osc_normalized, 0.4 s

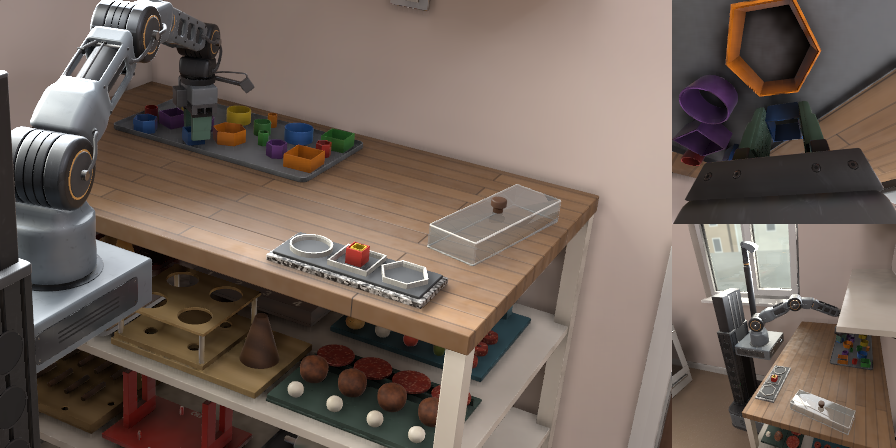R 647 147 32, 0 -1 -100, -59 -80 1, 36. Base. Camera -1087 -1094 827, 80 42 -42, 49 -87 7

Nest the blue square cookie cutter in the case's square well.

[-0.062, -0.116, 0.245, -0.003, -0.002, 0.030, 0.36, 0.000, 0.000, 0.000]
